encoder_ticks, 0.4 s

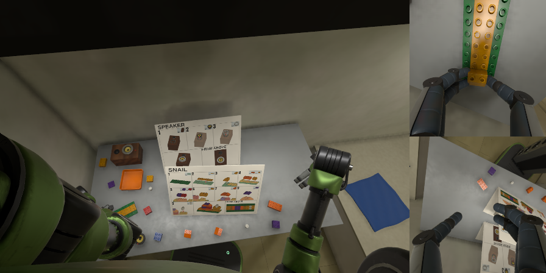R joints 10 -8 126 -18 -86 -150, 427 -308 1086, -3 6 -100, -73 69 6, 56, tips 0 -37 145, 12 36 147, -12 36 147. L joints 72 1 65 -18 -98 -28, 142 506 787, 4 3 -100, -75 -66 -5, 25, tips 0 20 144, 12 -21 146, -12 -22 146. Torso joints 820. Base. Head 12 59. Camera 98 14 1810, 50 11 -86, 21 -98 0
2161,1957,3483,1842,1069,342,56,0,-37,145,12,36,147,-12,36,147,2869,2056,2791,1844,928,1725,25,0,20,144,12,-21,146,-12,-22,146,820,0,0,2048,2183,2720

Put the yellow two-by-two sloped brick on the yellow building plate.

2159,1958,3483,1840,1067,343,56,0,-37,145,12,36,147,-12,36,147,2867,2065,2765,1846,944,1731,10,0,-9,131,12,7,133,-12,6,133,819,0,0,2048,2183,2720
